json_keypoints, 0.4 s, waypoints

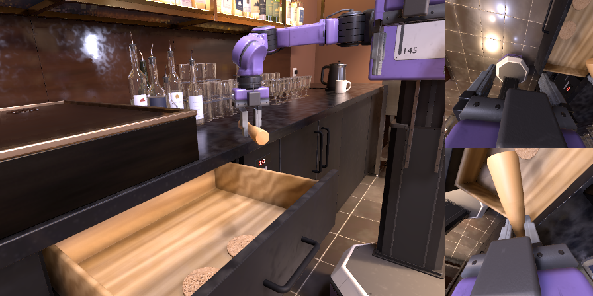R 491 -378 891, 0 0 -100, 75 -66 0, 26. L 538 -11 1054, 0 0 -100, 0 -100 0, 94. Camera 1139 52 1071, -74 -61 -28, -63 78 -5
{"right": {"points": [491.3, -378.0, 1010.9, 473.7, -363.2, 890.9, 507.8, -393.4, 890.8]}, "left": {"points": [537.7, -11.2, 1173.6, 537.7, -68.1, 1053.6, 537.9, 45.9, 1053.7]}}

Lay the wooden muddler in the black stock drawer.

{"right": {"points": [528.6, -324.4, 948.5, 519.8, -319.9, 828.5, 537.1, -329.9, 828.6]}, "left": {"points": [537.8, -11.0, 1173.7, 537.7, -68.0, 1053.6, 537.8, 46.0, 1053.7]}}
